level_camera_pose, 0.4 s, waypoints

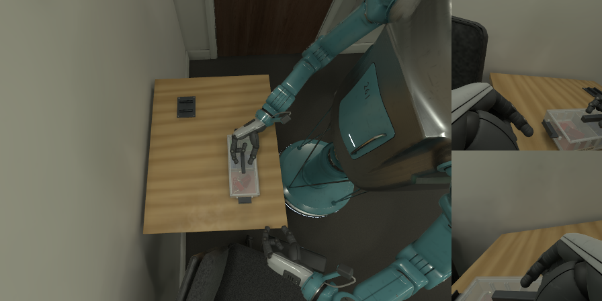R 47 681 204, -5 54 -84, -100 -3 3, 17, tips 15 25 125, 15 69 125, 7 44 69. L 130 645 -10, -2 57 82, 100 0 3, 18, tips 15 -24 124, 15 -69 126, 6 -43 74. Base. Camera 737, -1 94 33, 100 1 0
R512670301495554416400497503017t500500500i500500500m500500500 L533661248498557582600500503018t500500500i500500500m500500500 B500500500

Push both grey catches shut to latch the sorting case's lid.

R512666309497554416400497502015t500502500i500499500m500500504 L524666253498555583600500503005t500492500i501511500
